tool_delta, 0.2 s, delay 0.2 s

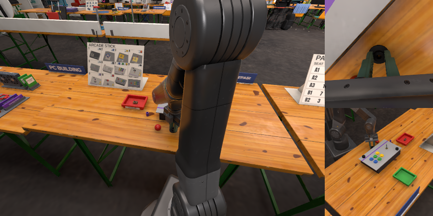R 58 553 461, 0 100 0, 65 0 -76, 21. Base. Camera 569, 0 67 74, 100 0 0

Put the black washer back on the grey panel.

R500500488500500500491 B500500500
